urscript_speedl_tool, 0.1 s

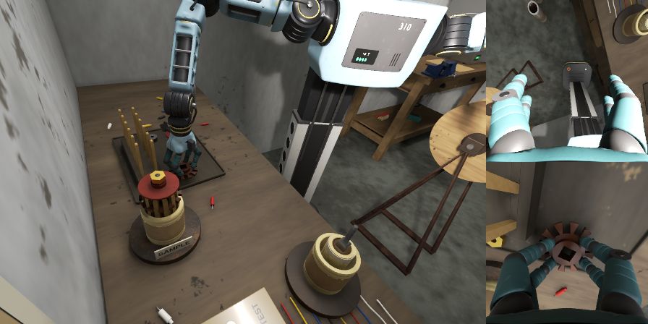R -139 522 590, 0 100 0, 61 0 79, 35, tips 17 -25 130, 19 27 132, -19 27 131, -19 -25 131. L 587 131 443, 0 100 0, -100 0 -7, 112, tips 19 66 131, 19 -66 131, -19 -66 131, -19 66 131. Base. Camera 1390, 7 63 77, 99 -11 0

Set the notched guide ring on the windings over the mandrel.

speedl(in_tool([-0.204, -0.007, -0.110, 0.00, 0.00, -0.13]), a=5) # right
rq_move(208) # right
set_thumb([0.000, 0.000, 0.000]) # right
set_index([0.000, 0.000, 0.000]) # right
set_middle([0.000, 0.000, 0.000]) # right
set_ring([0.000, 0.000, 0.000]) # right
speedl(in_tool([0.000, 0.000, 0.000, 0.00, 0.00, 0.00]), a=5) # left
rq_move(0) # left
set_thumb([0.000, 0.000, 0.000]) # left
set_index([0.000, 0.000, 0.000]) # left
set_middle([0.000, 0.000, 0.000]) # left
set_ring([0.000, 0.000, 0.000]) # left
set_base([0.000, 0.000, 0.00])
